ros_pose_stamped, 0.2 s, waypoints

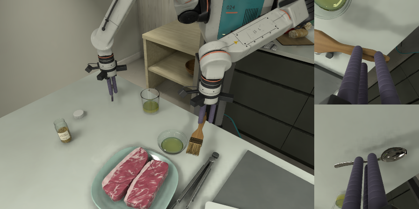R 330 -624 45, 3 0 -100, -78 -62 -3, 12. L 590 -258 83, 0 0 -100, -100 -10 0, 27. Camera 1144 -453 620, -77 3 -63, 6 100 -2
right_pose: {position: {x: 0.3297, y: -0.6237, z: 0.0447}, orientation: {x: -0.901, y: 0.434, z: -0.014, w: 0.009}}
right_gripper: {position: 0.0116}
left_pose: {position: {x: 0.5896, y: -0.2583, z: 0.0832}, orientation: {x: 0.741, y: -0.671, z: 0.000, w: 0.002}}
left_gripper: {position: 0.0275}

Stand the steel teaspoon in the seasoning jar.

right_pose: {position: {x: 0.3391, y: -0.6292, z: 0.0744}, orientation: {x: -0.904, y: 0.425, z: -0.042, w: 0.029}}
right_gripper: {position: 0.0066}
left_pose: {position: {x: 0.5745, y: -0.2518, z: 0.1222}, orientation: {x: 0.764, y: -0.645, z: -0.023, w: 0.013}}
left_gripper: {position: 0.0000}
